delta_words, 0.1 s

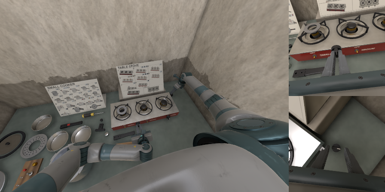R 307 782 679, -18 96 19, 72 0 69, 50. L -46 733 280, -21 59 78, 97 1 26, 11. Base. Camera 852, 0 78 62, 100 0 0

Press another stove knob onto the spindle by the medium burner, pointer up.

R right 0 L right 69 down 15 away 5 tipaway 3 cw 1 tipleft 1 close 11 B500500500
